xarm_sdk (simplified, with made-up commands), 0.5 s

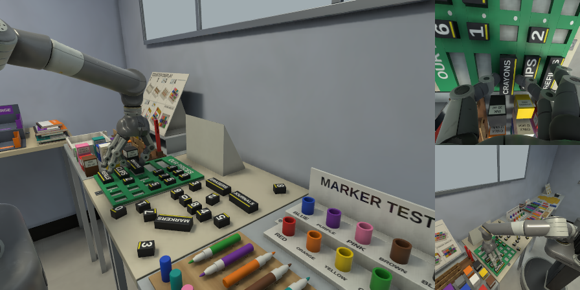R 531 432 902, -7 6 -100, -99 12 8, 29, tips 0 -28 176, 30 94 176, 0 25 178, -30 99 175. Base. Camera 152 -437 1253, 64 70 -32, 73 -68 -3
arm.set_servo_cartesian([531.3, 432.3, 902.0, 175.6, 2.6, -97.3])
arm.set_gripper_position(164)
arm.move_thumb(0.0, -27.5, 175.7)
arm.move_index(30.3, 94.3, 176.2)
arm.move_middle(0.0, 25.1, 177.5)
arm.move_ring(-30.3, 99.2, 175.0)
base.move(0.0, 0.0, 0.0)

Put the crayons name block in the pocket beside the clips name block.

arm.set_servo_cartesian([531.2, 431.2, 894.1, 175.5, 2.6, -97.3])
arm.set_gripper_position(82)
arm.move_thumb(0.0, -22.2, 174.2)
arm.move_index(30.3, 94.1, 176.2)
arm.move_middle(0.0, 15.0, 174.3)
arm.move_ring(-30.3, 99.1, 175.1)
